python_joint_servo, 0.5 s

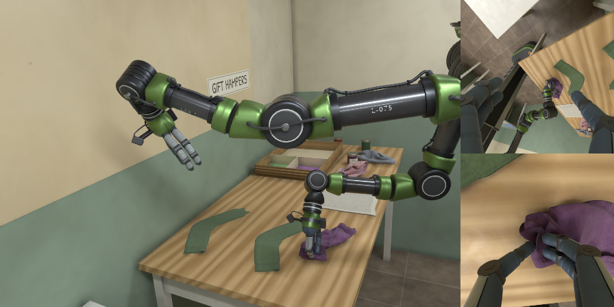R joints -21 10 87 34 -84 109, 497 0 806, 1 -6 -100, 4 -100 6, 10, tips 0 -12 146, 12 16 146, -12 15 147. L joints 16 75 39 38 -109 150, 716 330 1217, -42 -21 -88, 76 -62 -21, 100, tips 0 59 145, 12 -58 147, -12 -58 147. Torso joints 653. Base. Camera 163 1040 1500, 49 -82 -29, -87 -49 -8
right.servo_j([-0.374, 0.174, 1.516, 0.598, -1.469, 1.907])
right.gripper.move(0.010)
right.move_thumb(0.000, -0.012, 0.146)
right.move_index(0.012, 0.016, 0.146)
right.move_middle(-0.012, 0.015, 0.147)
left.servo_j([0.288, 1.301, 0.675, 0.662, -1.895, 2.616])
left.gripper.move(0.100)
left.move_thumb(0.000, 0.059, 0.145)
left.move_index(0.012, -0.058, 0.147)
left.move_middle(-0.012, -0.058, 0.147)
torso.move(0.653)
base.move(0.000, 0.000, 0.000)

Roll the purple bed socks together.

right.servo_j([-0.327, 0.155, 1.526, 0.684, -1.465, 1.856])
right.gripper.move(0.000)
right.move_thumb(0.000, -0.003, 0.145)
right.move_index(0.012, 0.008, 0.146)
right.move_middle(-0.012, 0.006, 0.147)
left.servo_j([0.288, 1.303, 0.672, 0.662, -1.894, 2.615])
